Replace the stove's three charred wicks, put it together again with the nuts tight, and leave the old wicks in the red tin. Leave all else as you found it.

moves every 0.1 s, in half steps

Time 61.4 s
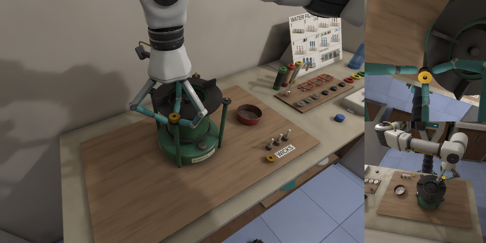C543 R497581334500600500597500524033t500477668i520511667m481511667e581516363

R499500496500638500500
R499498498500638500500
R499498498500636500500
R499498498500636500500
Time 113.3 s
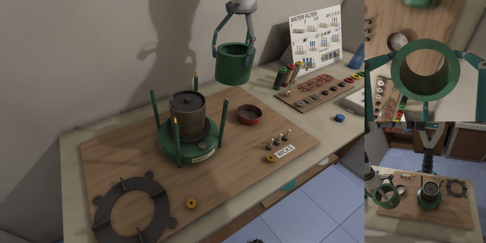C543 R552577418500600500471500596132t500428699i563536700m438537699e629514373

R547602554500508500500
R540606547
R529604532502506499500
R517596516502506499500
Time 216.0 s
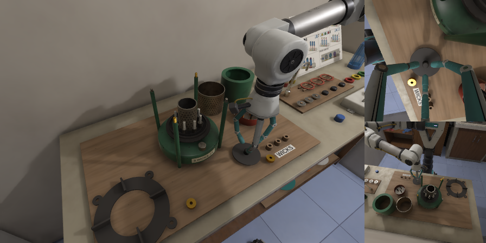C543 R552614343500600500526500597030t500478699i518511699m481511699e632521374

R502544499e500518502
R500544498
R500530498
hold
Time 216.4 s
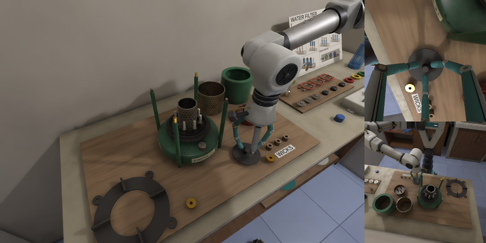C543 R553622343500600500526500597030t500478699i518511699m481511699e631524375

hold
hold
hold
Rt500505500i496497500m503498500
hold
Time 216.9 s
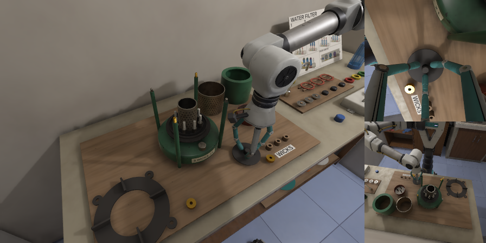C543 R553622343500600500526500597025t500481699i516509699m483510699e631524375

Rt500505500i496497500m504498500
Rt500505500i496498500m503498500
Rt500505500i496498500m503498500
Rt500505500i496498500m503498500
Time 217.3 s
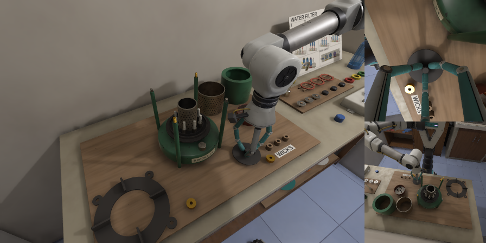C543 R553622343500600500526500597016t500487700i512508700m487508699e631524375

Rt500499500i501500500m504498501
Rt500503499i496497498m503498499
Rt500509496i488493495m509495496
Rt500513495i485491494m512493494
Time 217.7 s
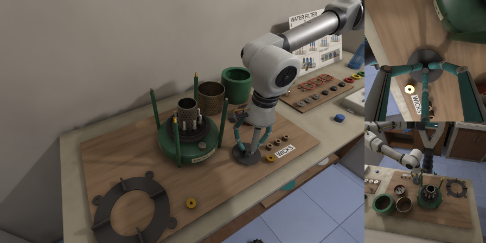C543 R553622343500600500526500597013t500488699i512507699m488507699e631524375

Rt500511496
Rt500510497
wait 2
R499480498
R499458498
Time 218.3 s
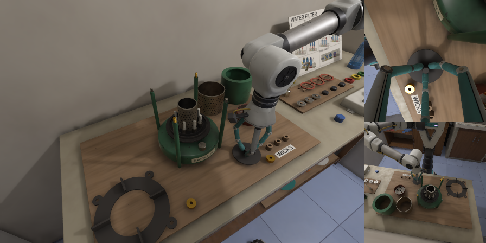C543 R553622343500600500526500597013t500488699i512507699m488507699e631524375

R496424499
R492400498
R490382500e513442491
R487374501t500511496i484490493m514493494
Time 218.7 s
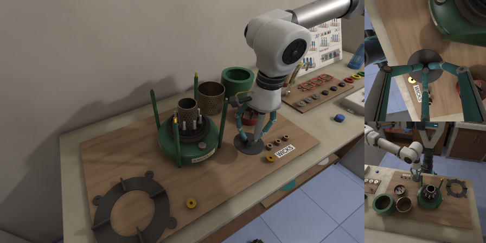C543 R552607344500600500526500597013t500488699i512507699m488507699e633517374

R487370501t500513496i482489493m516491494
R487370501t500514495i480488492m517490493
R488370499e506442483
R485372501
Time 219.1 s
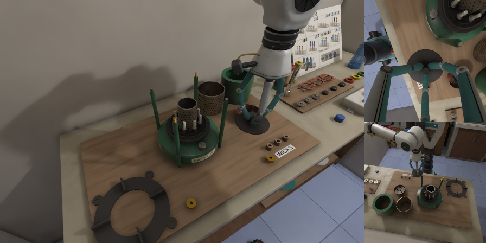C543 R550585344500600500526500597012t500489699i511507699m488506699e634506371

R478376505
R467388509
R438420520
R407454529e419478493
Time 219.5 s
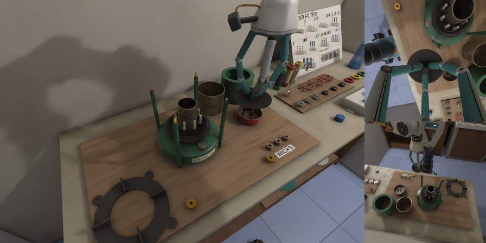C543 R544566346500600500526500597012t500489699i511507699m488506699e630498368

R386482537
R379496541i481487491m518491492
R382508540
R384520540
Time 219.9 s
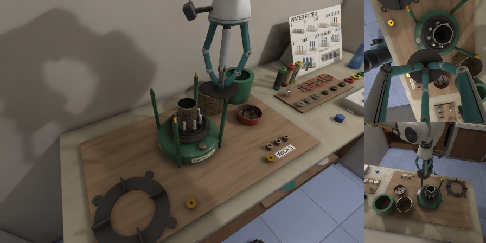C543 R524564353501600500526500597012t500489699i511507699m489507698e611497367

R391536536
R402548532
R429554522
R458548513
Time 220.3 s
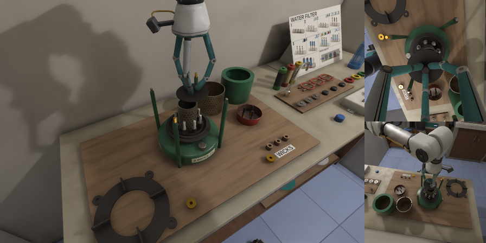C543 R507572360501600500526500597012t500489699i512507699m489507698e596502365

R483530502
R496514499
hold
hold
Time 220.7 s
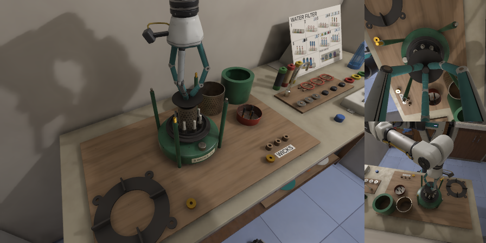C543 R505576360500600500526500597012t500489699i512507699m489507698e594505366

hold
R499500496501500502500
R499504494503500505500e504496501
R499510494
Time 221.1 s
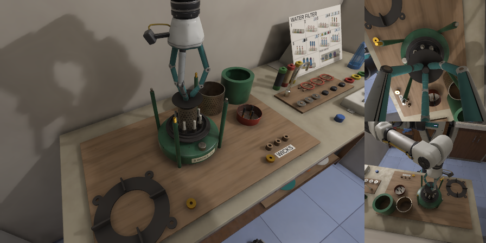C543 R505577360499600501526499597012t500489699i512507699m489507698e595505366

R499514494
R499518496502500500500
R499518498
R499512498
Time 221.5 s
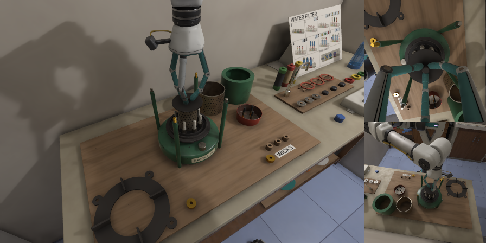C543 R505580360498600502526499597012t500489699i512507699m489507698e595505366

hold
hold
hold
Rt500510497i485491494m513493495
R499498496500498500500t500503499i495497498m504497498
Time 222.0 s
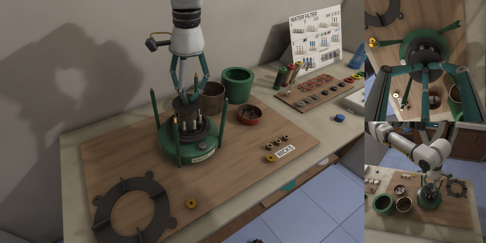C543 R505580360498600502526499597013t500488699i512507699m489507699e595505366

R499498496500496500500t500499500i501500500m499500500
R501494496t500499500i501500500m499501500
R500480498500504500500t500499500i501501500m499501500
R500460500500516500500t500498500i502501500m499501500
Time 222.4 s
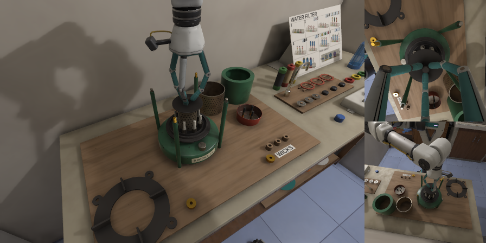C543 R505579360498600502526499597017t500486699i514508700m487508699e595505366

R504430509500524500500t500494500i505503500m496503500
R511412521498526500500t500488500i509505500m490506500
R527416550498526500500t500484500i512507500m486508500
R541436578498526500500t500483501i514508500m484509501
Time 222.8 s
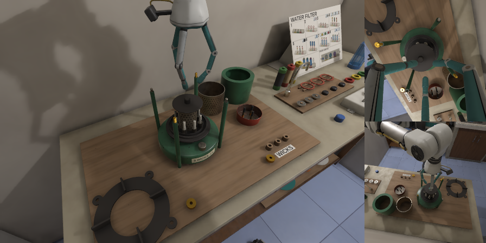C543 R508566366498600501540500591047t500470699i525515700m474515699e597500365

R551460596500526500500t500483501i515508500m485509501
R557476608500526498500t500484500i515508500m485508500
R556486608500526498500t500484500i515509500m485508500
R556490608500526498500t500484500i515509500m485508500e533504508
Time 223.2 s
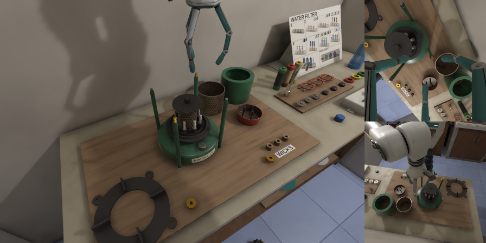C543 R517562384499600501554500584092t500447700i545526700m454526700e605500367

R556494608500526500500t500484500i515509500m485509500
R557502606500526500500t500487500i512507500m488507500
R548528592500526500500m494504500
R539562571500526498500
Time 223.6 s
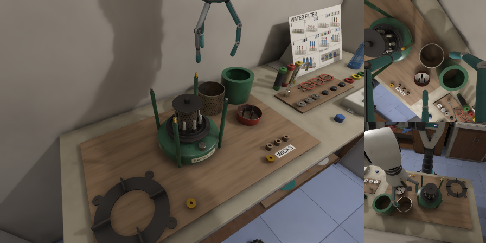C543 R527564402499600500567501574124t500432700i559534700m441534700e610501369

R521592542500526498500
R512610519500528498500
R503618505500526498500
R502614500500526500500
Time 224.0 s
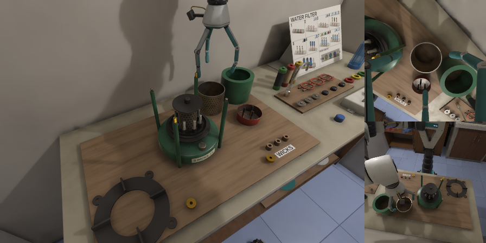C543 R529583407500600500578500563124t500432700i559534700m441534700e611510372

R500594500500526500500
R500568500500526500500
R500538498
R499516496502508500500
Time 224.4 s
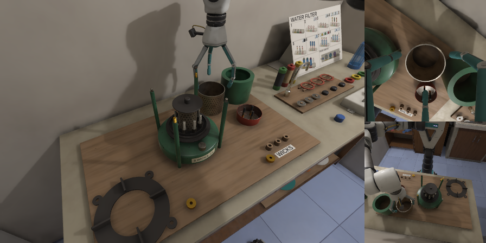C543 R529595407500600500585500552124t500432700i559534700m441535700e612516373

hold
hold
hold
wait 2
R500496498e498498500
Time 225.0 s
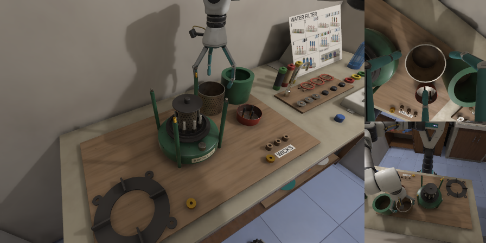C543 R529595407500600500586500552124t500432700i559534700m441535700e612517373

Re496496499
hold
R499496496
hold
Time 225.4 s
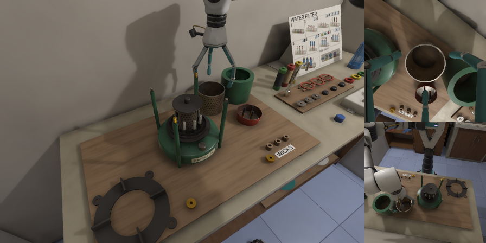C543 R529595407500600500586500552124t500432700i559534700m441535700e612515373

hold
R501510496
R501526496
R501548496
R499558498
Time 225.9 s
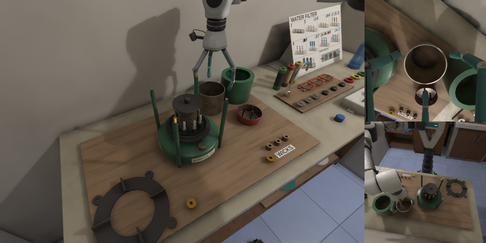C543 R529599407500600500586500552124t500432700i559534700m441535700e612517373

R499556498
R499546496
R501528496500500500500
hold
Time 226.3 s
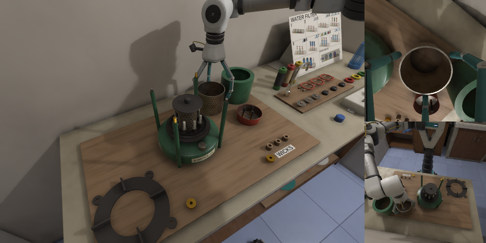C543 R529608407500600500586500552124t500432700i559534700m441535700e612522374

hold
R499498498
hold
Rt500501500i499499500m501499500
Rt500503500i497498500m503498500
hold
Rt500503500i496498500m503498500
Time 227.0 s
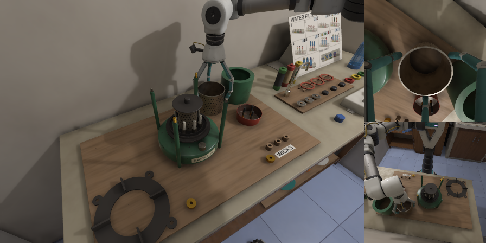C543 R529608407500600500586500552117t500435700i556532700m444533700e611522374

Rt500503500i497498500m503498500
Rt500503500i496498500m503498500
Rt500503500i496498500m504498500
Rt500503500i496498500m504498500
Rt500503500i501500500m504498500
Rt500499500i499500500m501500500
Rt500505500i491495500m508495500
Rt500512499i482490499m516490499
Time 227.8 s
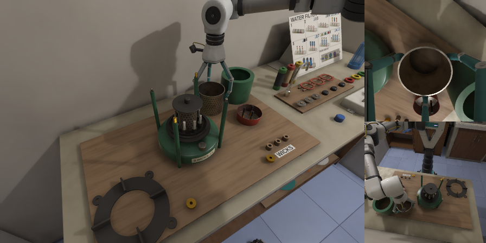C543 R529608407500600500586500552107t500440700i551530700m448530700e611522374

Rt500516499i479488499m521488499
hold
Rm521488499
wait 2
R501478496
R501456496
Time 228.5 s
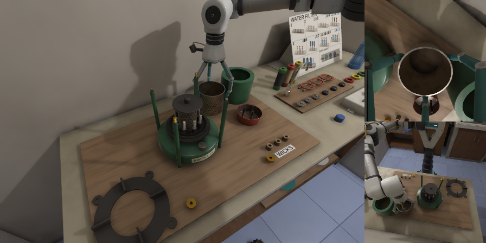C543 R529607407500600500586500552106t500441699i551530700m449530700e612522374

R499420498
R499392498
R499374498
R499366496
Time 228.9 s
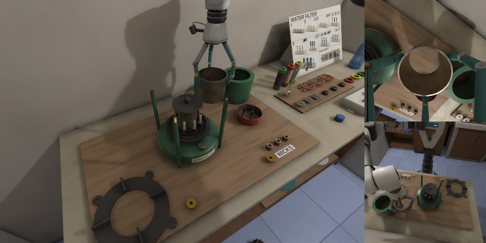C543 R529589407500600500586500552106t500441699i551530700m449530700e612515373

R499364496
R499364496e484440482
R499364496
R499366496
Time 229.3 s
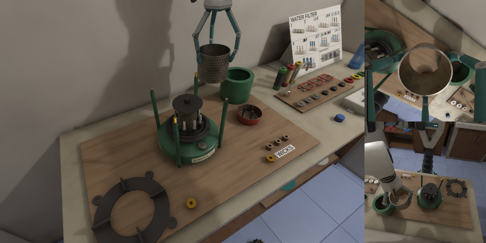C543 R529566407500600500586500552106t500441699i551530700m449530700e611504370

R493368486
R488376474
R470402444
R457434414
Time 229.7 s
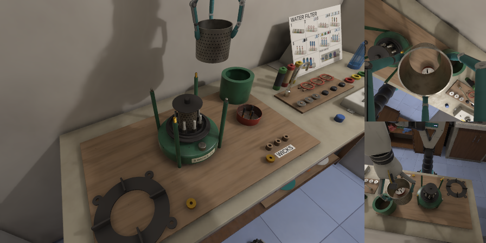C543 R526547402500600500586500551106t500441699i551530700m449530700e606495365

R444466390
R440486383
R438496380e469482482
R438500380i479489499
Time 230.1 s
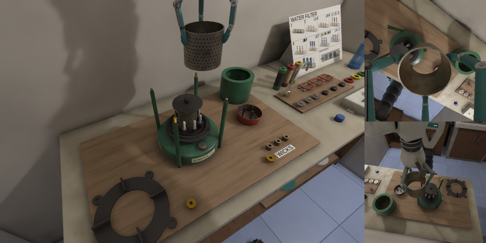C543 R516544382500600500586500552106t500441699i551530700m449530700e602491362

R438508380
R441522385
R451550404
R466574428
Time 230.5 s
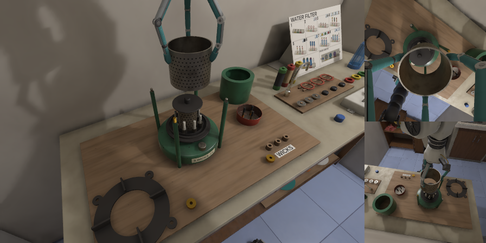C543 R506550364500600501586499552106t500441699i551530700m449530700e595490359

R481578458
R492566482
R497540493m521489499
hold
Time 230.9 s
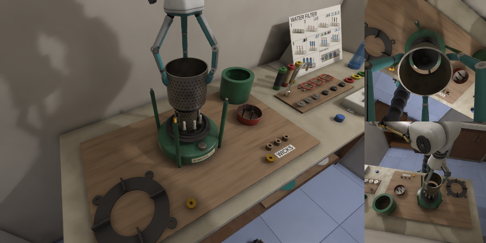C543 R505561361500600500586500552106t500441699i551530700m449530700e594495361

hold
hold
hold
R500514498
R500534498502500499500
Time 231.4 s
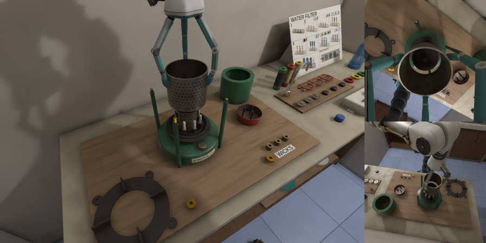C543 R505562361500600500586500552106t500441699i551530700m449530700e594495362

R500562498
R499578498e499530512
R499588496
R499586496
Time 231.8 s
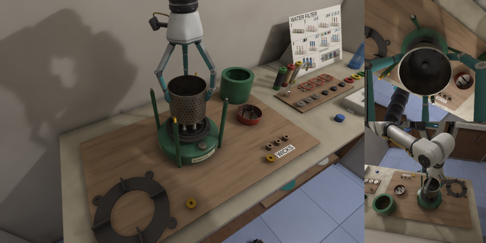C543 R505576361501600501586499552106t500441699i551530700m449530700e594500364

R499570496
R499552496
R499536498
R499528496
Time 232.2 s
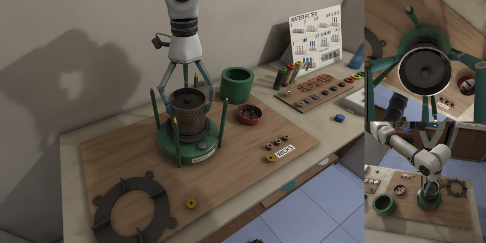C543 R505586361501600501586499551106t500441699i551530700m449530700e593505365

hold
R501506496
hold
hold
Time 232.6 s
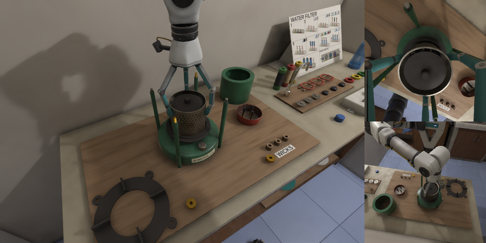C543 R505587361501600501586499552106t500441699i551530700m449530700e593506366

R499498498
Rt500510500i484492499m516491499
Rt500503500i495497500m505497500
R499498498500498500500t500499500i501500500m499500500
R499498498500496500500t500499500i501501500m499501500
R499494498t500498500i501501500m499501500
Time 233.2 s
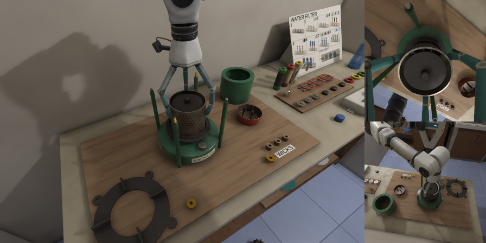C543 R505587361501600501585499553110t500439699i553531700m447531700e593506366

R499478498500496500500t500498500i502501500m499501500
R499456496t500494500i505502500m496502500
R501422496502496500500t500490500i509505500m491505500
R504398501502494500500t500486500i512507500m487507500
